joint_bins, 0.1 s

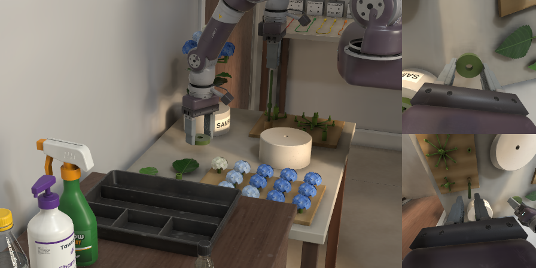R joints -4 19 32 115 0 14 3, 356 -170 943, -1 0 -100, 0 100 0, 26. L joints -18 63 35 51 0 30 -12, 506 48 772, 1 0 -100, 50 86 0, 56. Torso joints 775. Base. Camera 1 1646 1446, 28 -89 -37, -95 -31 2

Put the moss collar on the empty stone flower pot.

128 128 128 128 128 128 128 71 121 109 140 147 128 117 136 126 128 128 128 128
